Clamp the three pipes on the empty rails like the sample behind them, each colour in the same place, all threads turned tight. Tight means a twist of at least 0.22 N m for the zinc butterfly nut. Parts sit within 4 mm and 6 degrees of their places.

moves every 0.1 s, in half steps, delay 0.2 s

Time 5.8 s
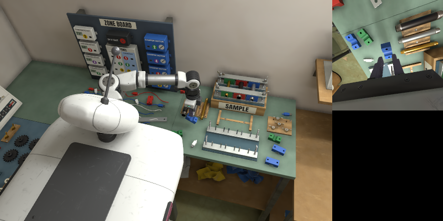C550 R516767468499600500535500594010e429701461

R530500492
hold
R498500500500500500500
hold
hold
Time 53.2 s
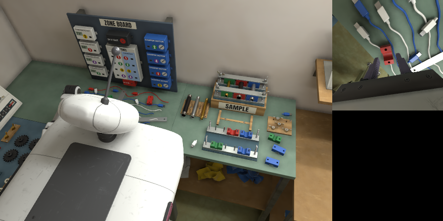C550 R365790482500600500563500578047e360731391

R500522500
R500510500
hold
R500498500500500500460
R500500500500500500460
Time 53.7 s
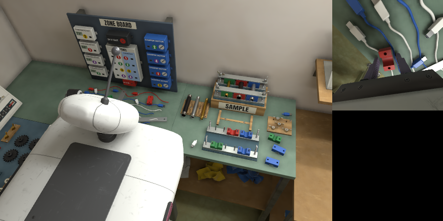C550 R365795482500600500563500578047e360733391

R500500500500500500460
R500500500500500500462
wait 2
R500496500
R502480500
R509460498
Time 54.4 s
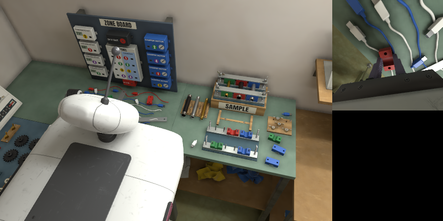C550 R365795482500600500563500578030e360733391

R534444490500498500500
R565440480500496500500e498480489
R592450475500494500500
R606466470498494500500
R612480469498494500500
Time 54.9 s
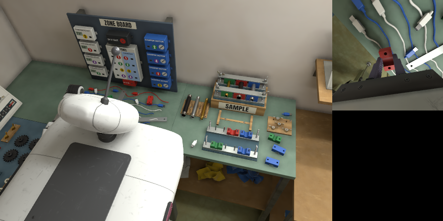C550 R374783480499600501562500579029e360728389

R612486467500494498500
R614490469500494498500
R614490469500492498500
R614490469498492500500
R614488467498494500500
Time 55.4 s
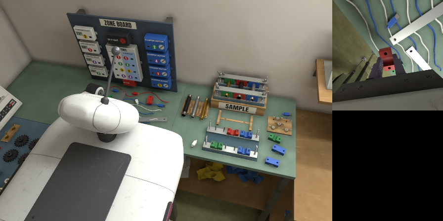C550 R402778472499600501557500582029e360725391

R614488467500494498500
R614488469500494498500
R612490469500494498500
R614490469498494500500e525488578
R614488469500492500500e534488586
